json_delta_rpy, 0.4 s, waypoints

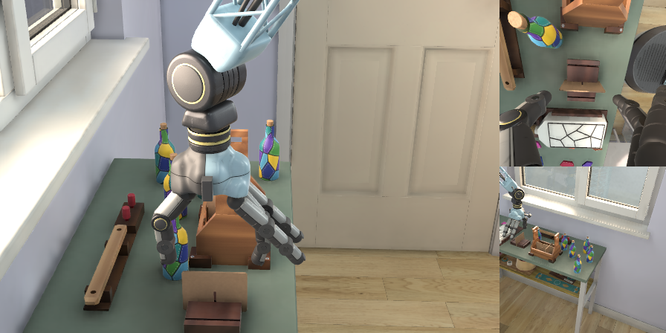R 703 33 116, -2 0 -100, -100 -3 2, 113, tips 0 -69 176, 30 124 157, 0 67 178, -30 124 157. Base. Camera 605 906 670, 5 -90 -42, -100 -5 1

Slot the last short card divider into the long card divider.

{"arm": {"position": {"x": 0.4, "y": -1.3, "z": -23.1}, "rotation": {"roll": 0.1, "pitch": -0.1, "yaw": 0.0}, "thumb": {"thumb_x": 0.0, "thumb_y": 1.0, "thumb_z": 0.0}, "index": {"index_x": 0.0, "index_y": -0.4, "index_z": 0.2}, "middle": {"middle_x": 0.0, "middle_y": -0.5, "middle_z": 0.0}}, "base": {"forward": 0.1, "left": 0.0, "turn_left": 0.0}}
